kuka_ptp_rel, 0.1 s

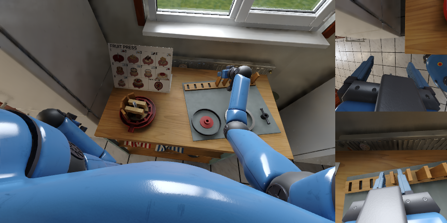R joints 10 34 69 18 -62 -25, 774 -280 136, 68 15 -72, 22 -98 0, 36. L joints 55 -3 137 0 -110 -70, 287 511 168, 23 33 -92, -21 -90 -38, 94. Torso joints 658. Base. Camera 95 8 785, 47 6 -88, 12 -99 0

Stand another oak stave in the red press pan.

R: PTP_REL {A1 -0.09, A2 -0.24, A3 -0.65, A4 -0.29, A5 1.00, A6 -0.01}
